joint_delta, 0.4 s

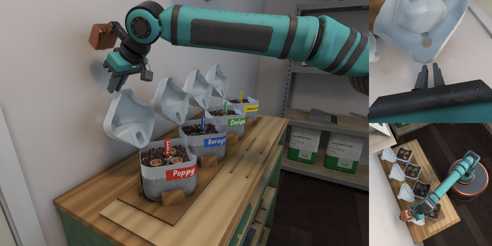R joints -41 16 67 -17 60 26, 764 535 302, 62 21 -76, -32 95 0, 14. Camera 124 787 436, 73 -59 -36, -64 -77 -2

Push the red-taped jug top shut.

R502505508498485503500
